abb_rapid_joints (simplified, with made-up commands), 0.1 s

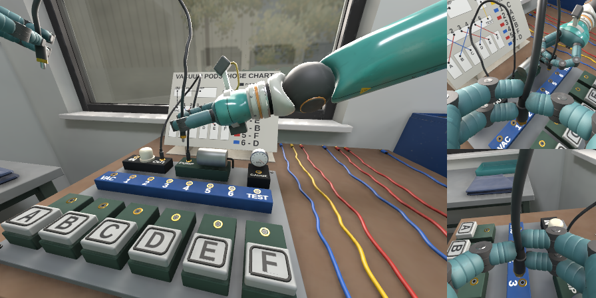R joints 90 48 -95 98 -139 -11 -44, 497 92 182, 21 94 -28, 97 -23 -2, 2, tips 0 -12 129, 12 6 129, -12 9 131. L joints 33 73 2 104 -64 68 -125, 479 275 311, 40 -77 -50, -88 -47 1, 2, tips 0 12 129, 12 -5 132, -12 -9 131. Torso joints 481. Base. Head 0 23. Camera 200 0 252, 92 0 -39, 0 -100 0
T_ROB_R: MoveAbsJ [90.1,48.1,-94.7,98.5,-139.2,-10.5,-44.5], v10, fine, tool0;
T_ROB_R: g_MoveTo 2.2;
T_ROB_R: Set_thumb [0.0,-11.8,129.2];
T_ROB_R: Set_index [11.5,6.0,129.4];
T_ROB_R: Set_middle [-11.5,9.0,130.6];
T_ROB_L: MoveAbsJ [33.0,73.5,2.1,103.7,-63.9,68.2,-125.2], v10, fine, tool0;
T_ROB_L: g_MoveTo 1.9;
T_ROB_L: Set_thumb [0.0,11.6,128.9];
T_ROB_L: Set_index [11.5,-5.3,131.6];
T_ROB_L: Set_middle [-11.5,-9.4,130.7];
Set_torso [481.0];
Set_base [0.0,0.0,0.0];
Set_head [0.0,23.1];

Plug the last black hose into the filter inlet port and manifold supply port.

T_ROB_R: MoveAbsJ [89.4,40.5,-92.0,94.2,-139.2,-7.4,-46.8], v400, fine, tool0;
T_ROB_R: g_MoveTo 0.0;
T_ROB_R: Set_thumb [0.0,-2.0,123.3];
T_ROB_R: Set_index [11.5,-0.1,125.8];
T_ROB_R: Set_middle [-11.5,-0.8,125.6];
T_ROB_L: MoveAbsJ [33.7,71.3,-0.2,97.3,-66.5,67.7,-129.1], v300, fine, tool0;
T_ROB_L: g_MoveTo 0.0;
T_ROB_L: Set_thumb [0.0,1.0,122.9];
T_ROB_L: Set_index [11.5,5.4,124.8];
T_ROB_L: Set_middle [-11.5,-0.4,125.6];
